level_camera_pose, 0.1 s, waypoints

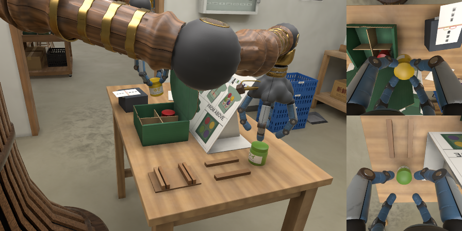R 304 380 742, 0 100 0, 46 -1 89, 75, tips 0 -48 179, 47 0 178, 0 47 178, -47 0 179. L -66 322 1050, 19 98 6, -88 14 46, 49, tips 0 34 179, 34 0 179, 0 -34 179, -34 0 178. Base. Camera 505, 2 42 91, 100 -4 0
R576595435500600500546499589075t500500500i500500500m500500500r500500500 L483580512519598506412514546049t500500500i500500500m500500500r500500500 B500500500

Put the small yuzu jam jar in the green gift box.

R576595435500600500546500589074r500500499 L489580495518598506412513546034t500489495i484500493m500516493r514500494
